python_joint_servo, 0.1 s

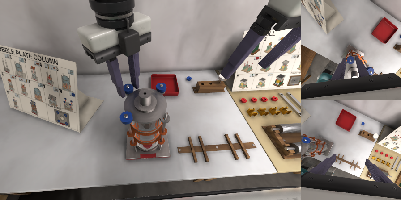R joints 123 62 -93 112 110 -102 37, 403 -280 318, 13 4 -99, 26 -96 0, 120. L joints 130 17 -110 99 127 -80 110, 397 38 271, 0 1 -100, 63 -78 -1, 37. Torso joints 379. Base. Head -4 51. Camera 146 -6 522, 63 -4 -78, -7 -100 0
right.servo_j([2.155, 1.082, -1.627, 1.952, 1.925, -1.777, 0.644])
right.gripper.move(0.120)
left.servo_j([2.270, 0.292, -1.927, 1.720, 2.220, -1.392, 1.919])
left.gripper.move(0.037)
torso.move(0.379)
base.move(0.000, 0.000, 0.000)
head.move(-0.071, 0.890)

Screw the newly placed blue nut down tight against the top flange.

right.servo_j([2.155, 1.084, -1.627, 1.954, 1.925, -1.777, 0.644])
left.servo_j([2.346, 0.268, -2.019, 1.723, 2.301, -1.323, 2.368])
